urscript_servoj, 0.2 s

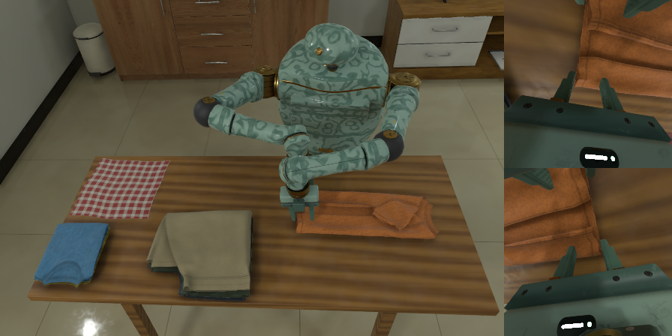R joints 125 29 -101 118 119 -86 108, 492 -55 807, 9 14 -99, 10 -99 -13, 46. L joints 113 -5 -89 61 -132 121 29, 598 -42 804, -2 12 -99, -8 99 12, 46. Torso joints 117. Base. Camera 1404 38 1827, -68 -19 -70, -21 98 -7
servoj([2.1825, 0.4992, -1.7618, 2.0519, 2.0802, -1.5070, 1.8860]) # right
rq_move(149) # right
servoj([1.9775, -0.0884, -1.5587, 1.0607, -2.3014, 2.1182, 0.5044]) # left
rq_move(148) # left
set_torso([0.117])
set_base([0.000, 0.000, 0.0000])

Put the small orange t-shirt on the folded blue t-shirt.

servoj([2.1651, 0.4910, -1.7764, 2.0474, 2.0607, -1.5030, 1.8888]) # right
servoj([1.9570, -0.0930, -1.5586, 1.0428, -2.3065, 2.0926, 0.5059]) # left
set_base([0.000, 0.000, -0.0001])
